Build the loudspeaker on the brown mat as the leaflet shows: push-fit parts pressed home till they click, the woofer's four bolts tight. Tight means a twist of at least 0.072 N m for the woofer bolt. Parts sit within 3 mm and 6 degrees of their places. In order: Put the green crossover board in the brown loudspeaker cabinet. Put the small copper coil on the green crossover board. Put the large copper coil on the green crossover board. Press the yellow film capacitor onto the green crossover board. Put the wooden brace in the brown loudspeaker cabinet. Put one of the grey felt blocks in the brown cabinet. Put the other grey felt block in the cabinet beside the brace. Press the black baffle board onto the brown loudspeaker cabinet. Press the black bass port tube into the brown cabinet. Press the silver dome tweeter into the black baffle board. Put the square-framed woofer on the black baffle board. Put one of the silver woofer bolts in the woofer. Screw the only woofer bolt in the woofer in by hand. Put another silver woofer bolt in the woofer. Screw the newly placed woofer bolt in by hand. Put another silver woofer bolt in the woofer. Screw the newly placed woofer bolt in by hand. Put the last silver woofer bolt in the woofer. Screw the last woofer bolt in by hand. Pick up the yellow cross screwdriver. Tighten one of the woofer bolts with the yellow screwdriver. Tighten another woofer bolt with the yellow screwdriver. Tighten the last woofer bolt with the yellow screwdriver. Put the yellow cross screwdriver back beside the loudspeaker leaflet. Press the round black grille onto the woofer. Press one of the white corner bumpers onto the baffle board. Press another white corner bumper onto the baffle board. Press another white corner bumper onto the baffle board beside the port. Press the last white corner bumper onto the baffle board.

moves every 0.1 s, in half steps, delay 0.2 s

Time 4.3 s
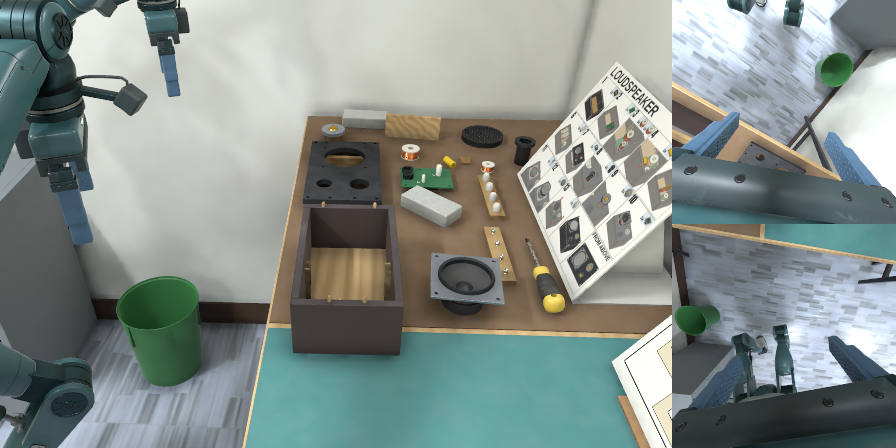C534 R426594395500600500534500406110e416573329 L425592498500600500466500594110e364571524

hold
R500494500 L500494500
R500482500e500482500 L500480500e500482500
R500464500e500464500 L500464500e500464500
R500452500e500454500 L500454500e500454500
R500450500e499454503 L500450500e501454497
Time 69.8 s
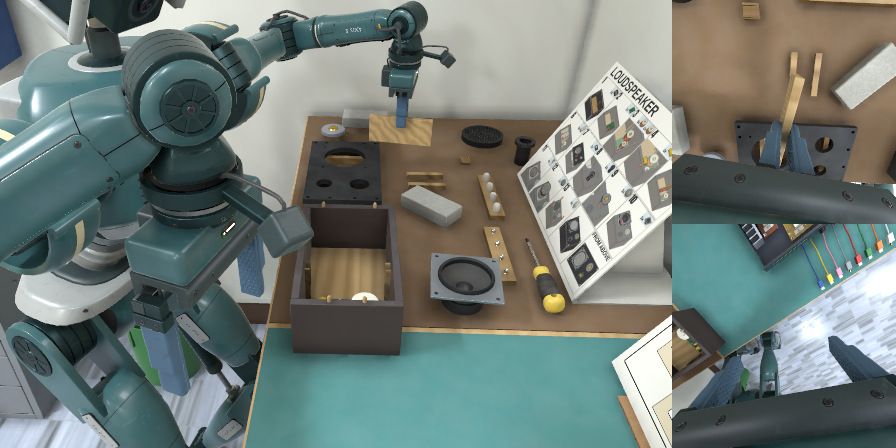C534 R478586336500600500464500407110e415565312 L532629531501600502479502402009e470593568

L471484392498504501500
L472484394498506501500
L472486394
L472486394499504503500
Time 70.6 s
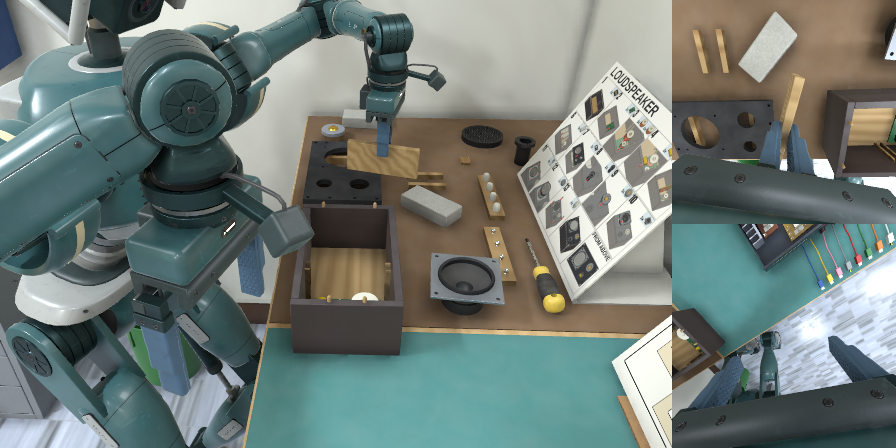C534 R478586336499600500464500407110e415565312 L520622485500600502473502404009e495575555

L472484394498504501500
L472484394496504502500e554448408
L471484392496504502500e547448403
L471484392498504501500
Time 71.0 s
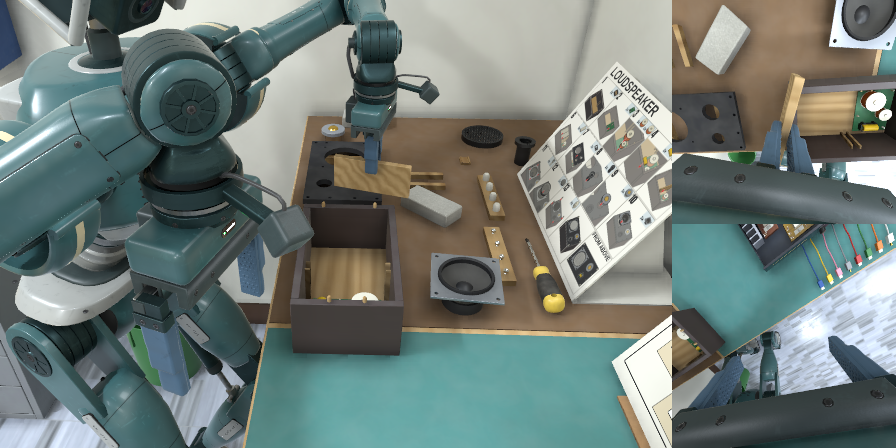C534 R478586336500600500464500407110e415565312 L514618460500600501469501405009e509563537

L472484394498504501500
L474486397498504501500
L474492402498504501500
L481508427
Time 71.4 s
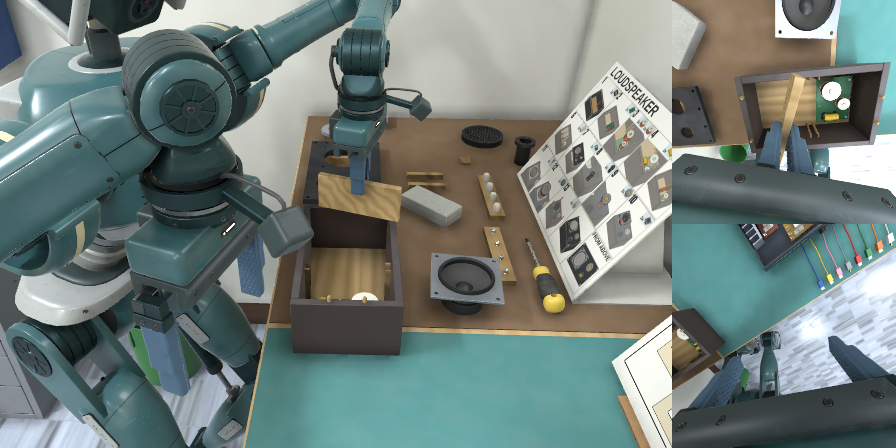C534 R478586336500600500464500407110e415565312 L509615440500600501467501406009e516555514

L490528465498502501500e506500462
L498532490
hold
hold
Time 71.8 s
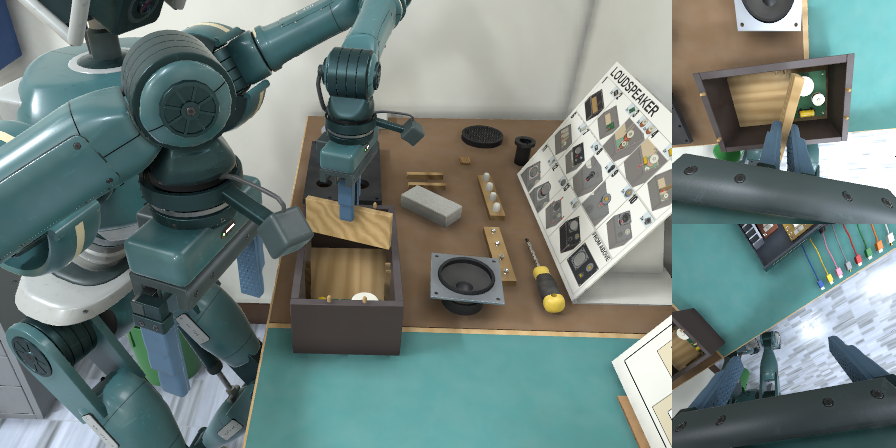C534 R478586336500600500464500407110e415565312 L506619430500600500465500406009e518554503

hold
hold
L502520499
L501538497500498500500
L501536497500492500500
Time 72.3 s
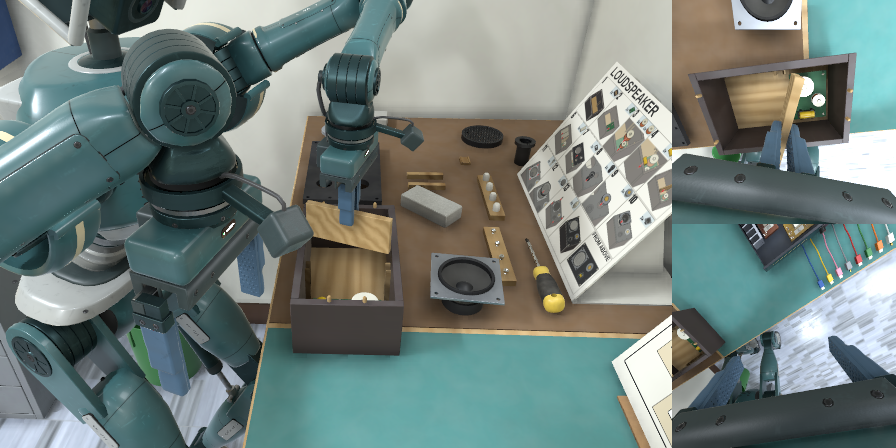C534 R478586336500600500464500407110e415565312 L506621430500600500465500406009e519555503

L500524500500484500500
L500518500499474498500
L500514500499468498500
L500512500500468500500
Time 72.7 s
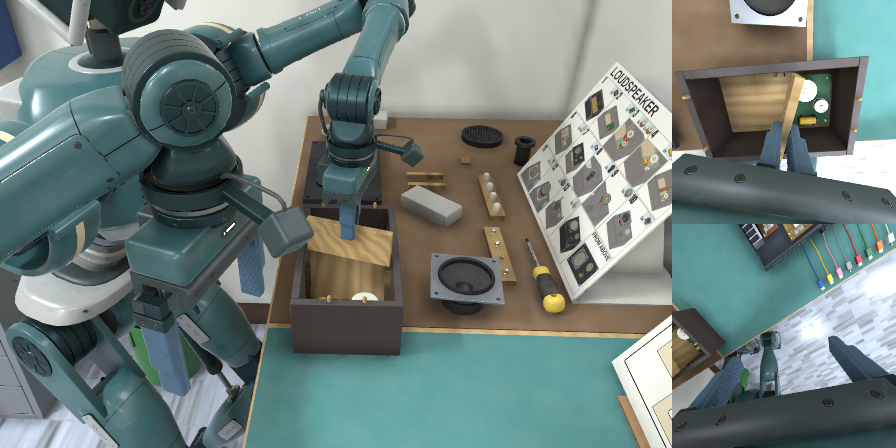C534 R478586336500600500464500407110e415565312 L506627430500600500474500403009e520557502

L500510500500470500500
L500514500500480500500
L500520500500490500500
L500528500
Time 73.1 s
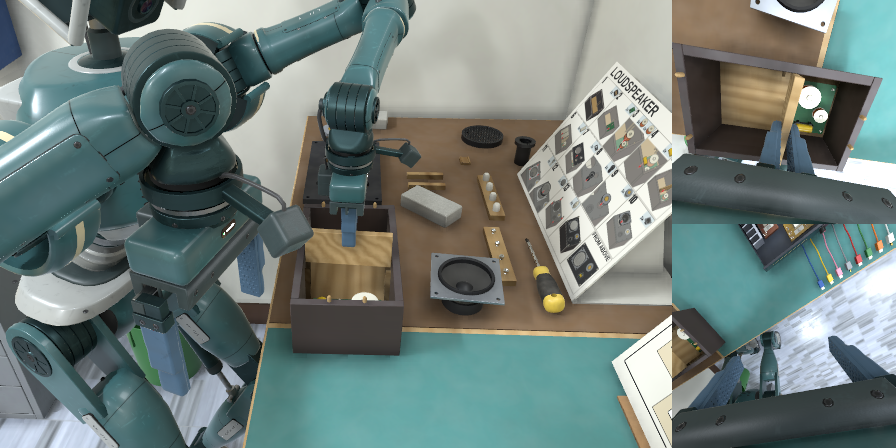C534 R478586336500600500464500407110e415565312 L506629430500600500497500400009e520557501

L500534500
L499544498
L501548497
L501544497
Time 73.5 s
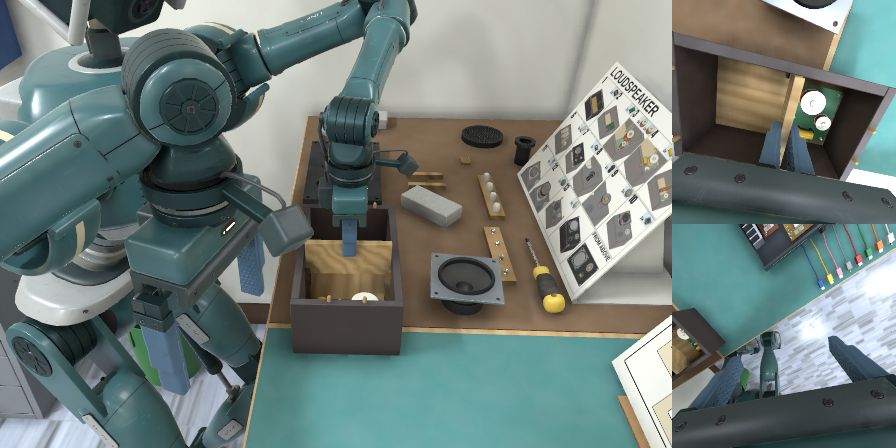C534 R478586337500600500464500407110e415565312 L506636430500600501499501400009e522560500

L499538498
L499524498
hold
hold
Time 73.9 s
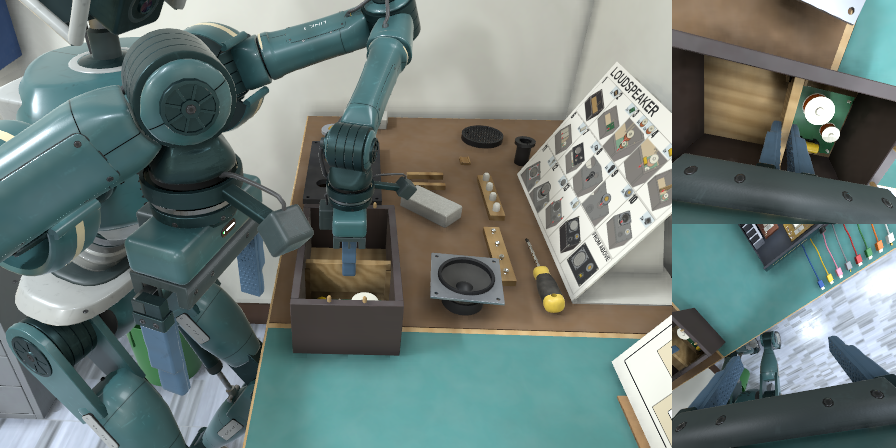C534 R478586336500600500464500407110e415565312 L506645430500600500499500400009e523565498

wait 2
L501500497
hold
Le499494498
L501502497
L501506497
L501508497
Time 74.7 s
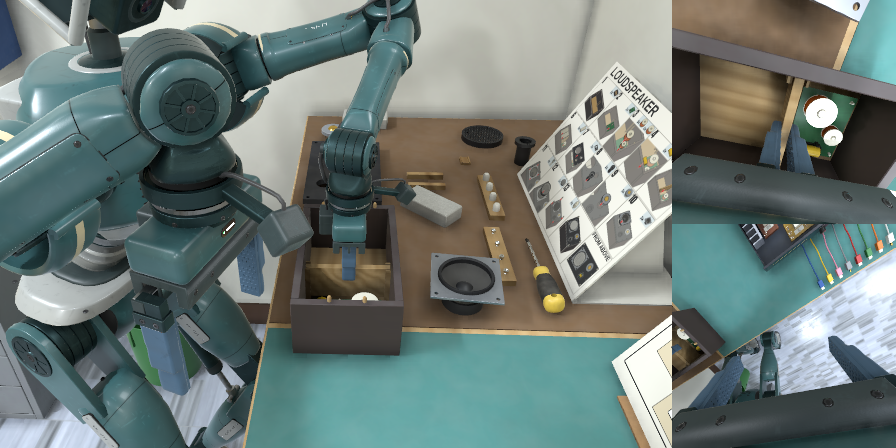C534 R478586337500600500464500407110e415565312 L506646430500600500499500400009e523564498

L501508497
L499500498
hold
hold
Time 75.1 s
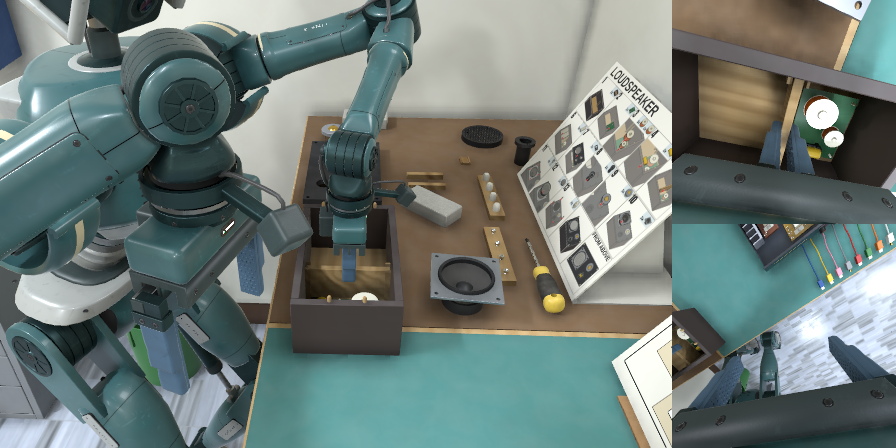C534 R478586337500600500464500407110e415565312 L507647430500600500499500400009e523564498

hold
hold
hold
L500500500
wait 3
L500500500500500500514
L500500500500500500511
hold
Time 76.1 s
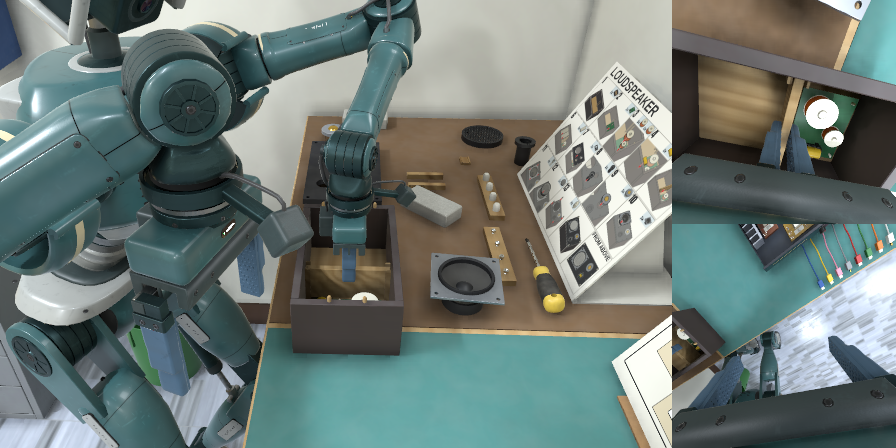C534 R478586336500600500464500407110e415565312 L506647430500600500499500400009e523564498

hold
L500494500
L499470498
L501444497
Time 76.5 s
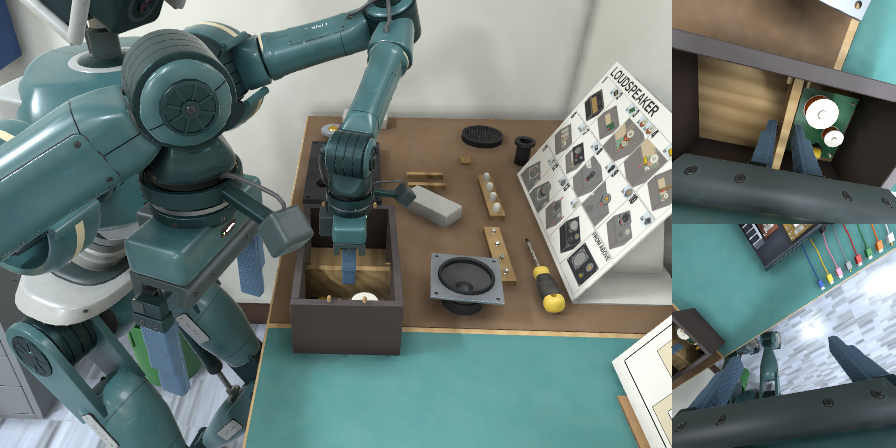C534 R478586336500600500464500407110e415565312 L506646430500600500499500400020e523564498

L504422503
L509420515500504500500
L525446544500514500500
L541478569500522500540
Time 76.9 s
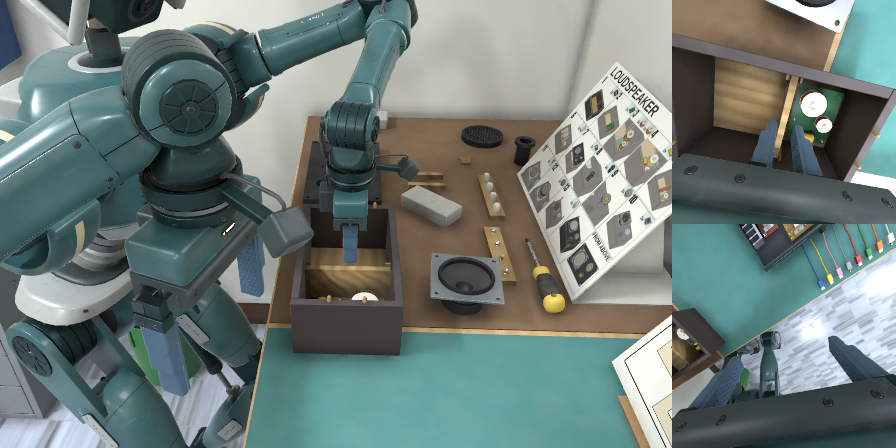C534 R478586336500600500464500407110e415565312 L507631432501600500498500400020e520558503

L552500584500526500540
L555508589500528500540e475524593
L554508592500530500540
L557506593502530499540
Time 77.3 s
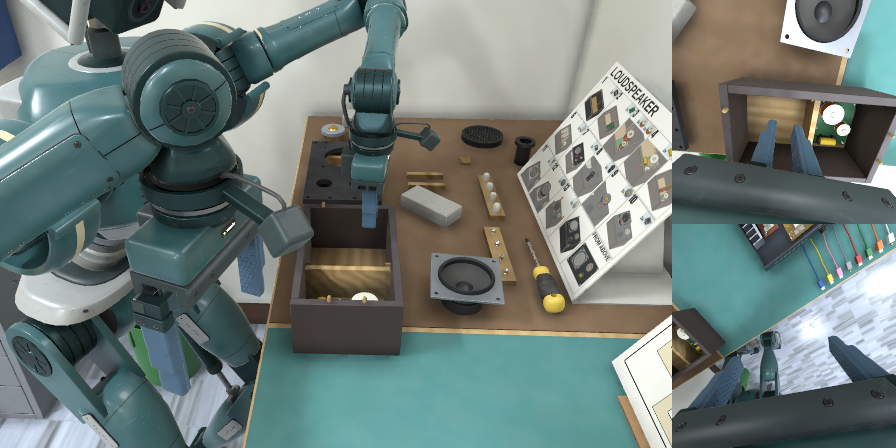C534 R478586336500600500464500407110e415565312 L517629448500600499480499402020e516562523

L557510593502530499540
L556510591502530499536
L554508592502530499500
L556506591500528500500
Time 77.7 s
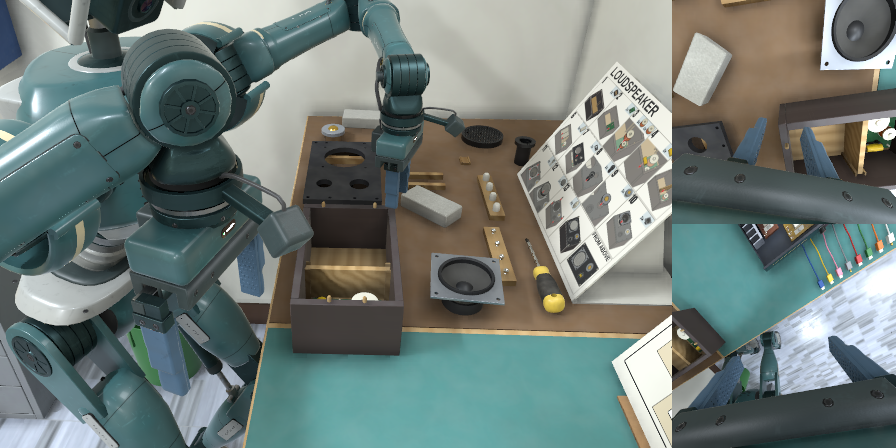C534 R478586336500600500464500407110e415565312 L529631469500600499458499409054e508570541

L556508591500528500500e461522545
L556510591502530499500e466518536
L551512585502528499500e472518529
L544518574502524499500
